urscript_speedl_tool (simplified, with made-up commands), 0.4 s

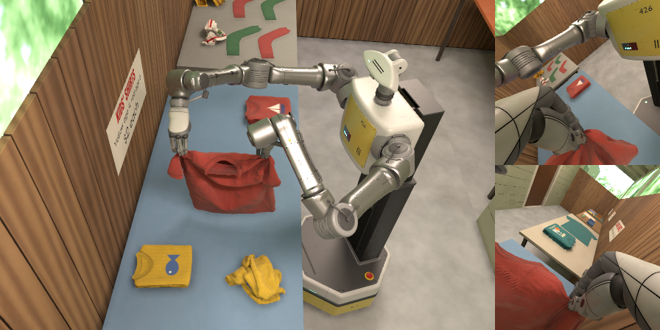R -172 1122 1074, 0 100 -10, -3 -10 -99, 0, tips 18 49 134, 21 62 135, 9 60 136, -11 55 132. L 111 1121 1056, 0 100 1, -14 1 -99, 0, tips 19 -51 133, 19 -65 134, 6 -46 130, -11 -56 131. Base. Camera 1590, 3 74 67, 100 -4 0

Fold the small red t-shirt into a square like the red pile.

right: speedl(in_tool([0.001, -0.012, 0.049, -0.23, 0.00, 0.03]), a=5)
right: rq_move(255)
right: set_thumb([0.000, 0.002, 0.000])
right: set_index([0.000, 0.000, 0.000])
right: set_middle([0.000, 0.000, 0.000])
right: set_ring([0.000, 0.000, 0.000])
left: speedl(in_tool([0.000, -0.005, 0.055, 0.00, 0.00, 0.00]), a=5)
left: rq_move(254)
left: set_thumb([0.000, 0.000, 0.000])
left: set_index([0.000, 0.000, 0.000])
left: set_middle([0.000, 0.000, 0.000])
left: set_ring([0.000, 0.000, 0.000])
set_base([0.000, 0.000, 0.000])
